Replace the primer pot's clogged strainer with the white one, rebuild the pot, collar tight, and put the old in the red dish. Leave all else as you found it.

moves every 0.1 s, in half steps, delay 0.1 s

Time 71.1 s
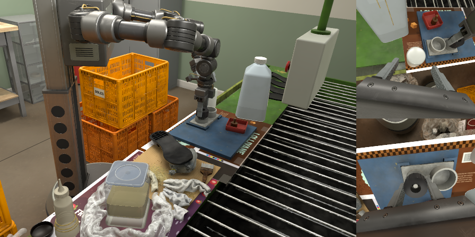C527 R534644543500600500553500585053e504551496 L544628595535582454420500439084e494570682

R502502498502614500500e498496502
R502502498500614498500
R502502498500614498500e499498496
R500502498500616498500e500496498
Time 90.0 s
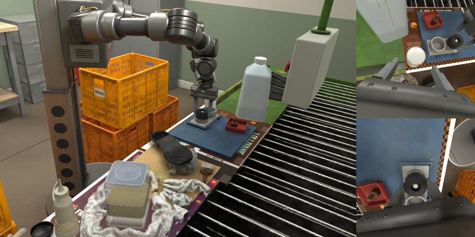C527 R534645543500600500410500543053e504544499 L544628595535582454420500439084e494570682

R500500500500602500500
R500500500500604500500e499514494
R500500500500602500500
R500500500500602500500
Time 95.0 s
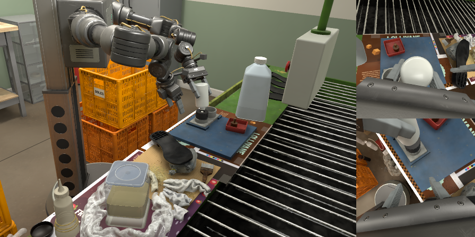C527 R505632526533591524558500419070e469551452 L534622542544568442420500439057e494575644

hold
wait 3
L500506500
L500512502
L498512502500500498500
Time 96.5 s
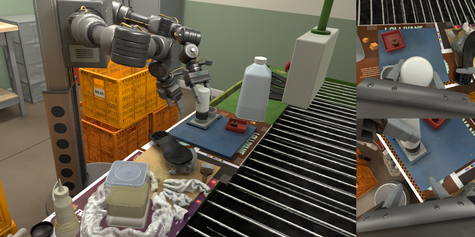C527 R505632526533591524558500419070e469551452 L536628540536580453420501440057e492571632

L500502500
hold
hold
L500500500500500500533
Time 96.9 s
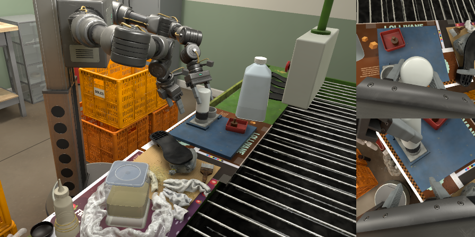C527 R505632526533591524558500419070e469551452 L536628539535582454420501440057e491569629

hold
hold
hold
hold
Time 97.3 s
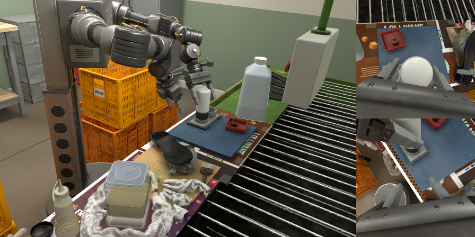C527 R505632526533591524558500419070e469551452 L536628539535582454420501440089e491569629

hold
L497490505
L490476514
L482456527
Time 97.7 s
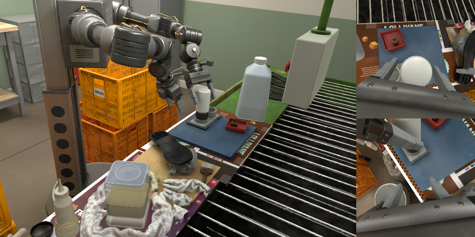C527 R505632526533591524558500419070e469551452 L536627540535582454420501440090e492569629

L474438539
L468428548e518462548
L461430557e517458554
L459442566e517450564
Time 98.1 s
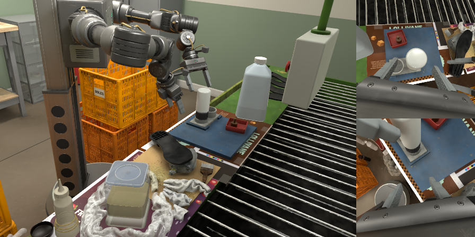C527 R505632526533591524558500419070e469551452 L530614548535581454420501440090e495564638

L459460570e516442570
L464476563e509448563
L470486550e505462550
L481496532e502478526
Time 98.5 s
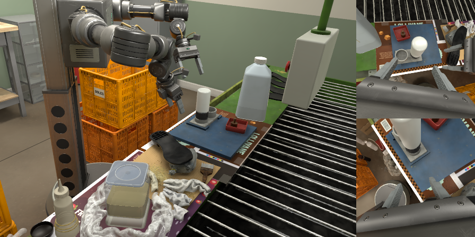C527 R505632526533591524558500419070e469551452 L521606561536581454420501440090e497553652

L492498514
hold
hold
hold
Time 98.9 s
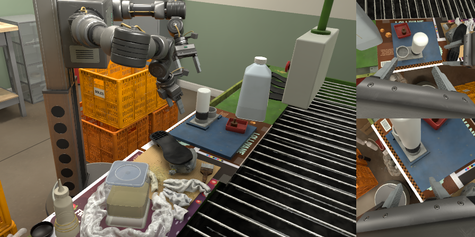C527 R505632526533591524558500419070e469552452 L520606564535582454420501440090e497550656

hold
hold
hold
hold
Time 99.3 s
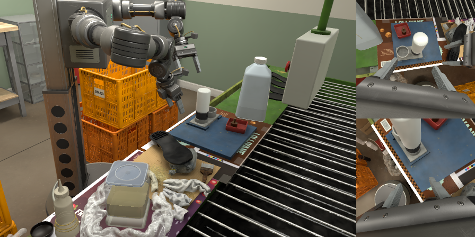C527 R505632526533591524558500419070e469552452 L520606564535582454420501440090e497550656

hold
hold
hold
hold
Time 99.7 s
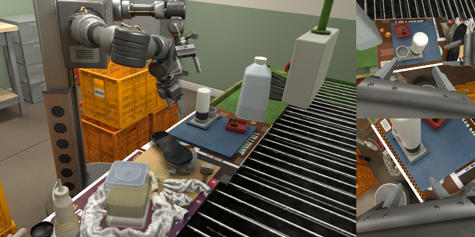C527 R505632526533591524558500419070e469552452 L520606564535582454420501440090e497550656

done
